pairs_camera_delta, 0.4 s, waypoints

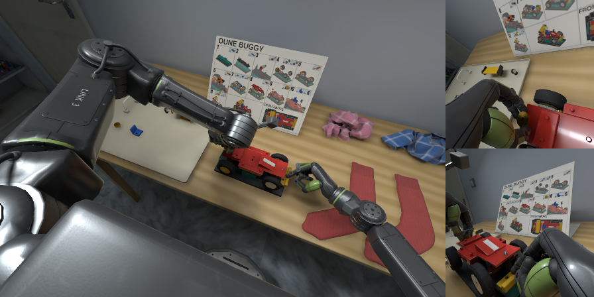R 216 86 629, -81 8 59, 8 -97 24, 0, tips 21 44 80, 18 42 122, 6 43 75, -10 40 66, -22 39 60. L 14 -6 651, 0 59 81, 37 75 -55, 17, tips 14 -31 123, 23 -64 125, 6 -62 123, -9 -40 62, -21 -40 56. Base. Head 22 55. Camera 627, 0 -58 -82

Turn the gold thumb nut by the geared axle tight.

R: position x=+2 y=+4 z=+4 rotation rx=-0.3 ry=+0.4 rz=-0.2 thumb thumb_x=+0 thumb_y=-1 thumb_z=-1 index index_x=+1 index_y=-6 index_z=-3 middle middle_x=+0 middle_y=+0 middle_z=+0 ring ring_x=+0 ring_y=+0 ring_z=+0 little little_x=+0 little_y=+0 little_z=+0 | L: position x=+1 y=-2 z=+1 rotation rx=+0.2 ry=+30.3 rz=+42.1 grip=-15 thumb thumb_x=+1 thumb_y=-12 thumb_z=-3 index index_x=-1 index_y=+5 index_z=-1 middle middle_x=+0 middle_y=+2 middle_z=+0 ring ring_x=-1 ring_y=+0 ring_z=-4 little little_x=+0 little_y=+0 little_z=-3 | base forward=+0 left=+0 turn_left=+0.0
